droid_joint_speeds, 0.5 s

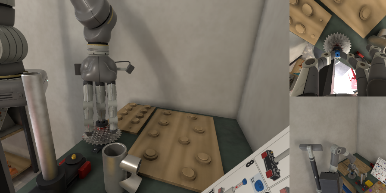R joints 32 7 -7 137 -10 42 50, 338 -221 115, -1 0 -100, -19 -98 1, 12, tips 0 -20 176, 30 94 176, 0 16 178, -30 94 176. Torso joints 721. Camera 257 -679 320, 43 85 -31, 90 -44 4

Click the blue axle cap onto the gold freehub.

[0.00, 0.03, 0.00, 0.01, 0.02, -0.04, 0.00, 1.00, 0.000, 0.000, 0.000, 0.000, 0.000, 0.000, 0.000, 0.000, 0.000, 0.000, 0.000, 0.000, 0.000]
